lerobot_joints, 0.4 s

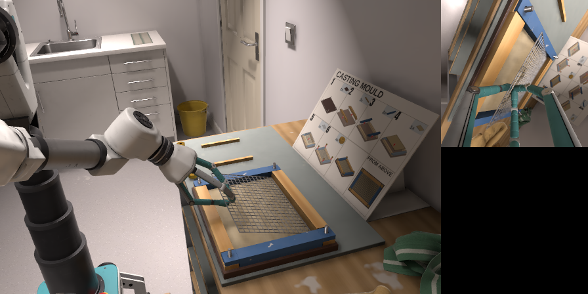R joints 44 88 -87 133 6 -43 86, 499 -362 945, 67 3 -74, 74 -2 67, 2, tips 0 -14 199, 4 2 199, -4 2 199. Torso joints 447. Base. Camera 315 -1049 1459, 21 86 -47, 96 -27 -6
{"j1.pos": 43.7, "j2.pos": 88.4, "j3.pos": -86.6, "j4.pos": 133.0, "j5.pos": 6.3, "j6.pos": -43.4, "j7.pos": 86.1, "grip.pos": 1, "thumb_x.pos": 0.0, "thumb_y.pos": -13.6, "thumb_z.pos": 198.9, "index_x.pos": 4.0, "index_y.pos": 1.6, "index_z.pos": 198.5, "middle_x.pos": -3.7, "middle_y.pos": 1.9, "middle_z.pos": 198.5, "t1.pos": 446.8, "forward.pos": 0.0, "left.pos": 0.0, "turn_left.pos": 0.0}

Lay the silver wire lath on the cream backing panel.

{"j1.pos": 42.0, "j2.pos": 87.7, "j3.pos": -87.7, "j4.pos": 131.3, "j5.pos": 2.8, "j6.pos": -41.9, "j7.pos": 88.4, "grip.pos": 3, "thumb_x.pos": 0.0, "thumb_y.pos": -0.6, "thumb_z.pos": 194.5, "index_x.pos": -11.1, "index_y.pos": -6.9, "index_z.pos": 191.3, "middle_x.pos": 11.4, "middle_y.pos": -6.7, "middle_z.pos": 191.6, "t1.pos": 446.8, "forward.pos": 0.0, "left.pos": 0.1, "turn_left.pos": 0.0}
